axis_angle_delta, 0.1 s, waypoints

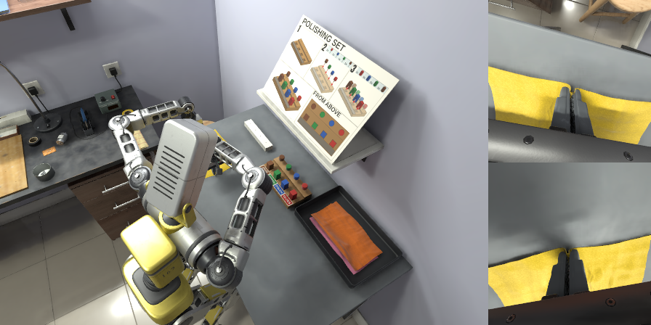R 345 215 795, 3 12 -99, -98 21 0, 2. L 394 446 794, -1 -5 -100, 98 -21 0, 2. Base. Camera -108 -488 1881, 42 47 -78, 74 -67 -1

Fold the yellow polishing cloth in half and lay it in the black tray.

right position: 0.1 -0.2 3.6; rotation: -0.12 0.48 0.87 0.4; gripper: 0.3
left position: 0.0 0.0 3.7; rotation: -0.67 0.68 0.29 0.3; gripper: 0.3
base: 0.0 0.0 0.0
